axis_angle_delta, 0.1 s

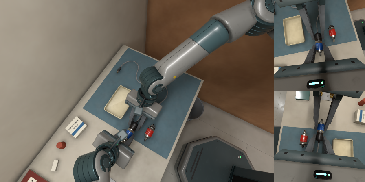R 685 62 40, 3 45 -89, 100 -6 0, 31. L 688 115 40, -3 -45 -89, -100 7 0, 31. Camera 616 140 650, 21 -34 -92, -87 -50 -2

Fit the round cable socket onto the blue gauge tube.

right position: -0.2 -0.8 0.1; rotation: -0.11 0.19 -0.97 0.5; gripper: 1.8
left position: -0.2 -0.9 0.1; rotation: -0.83 -0.15 0.53 0.3; gripper: 1.8
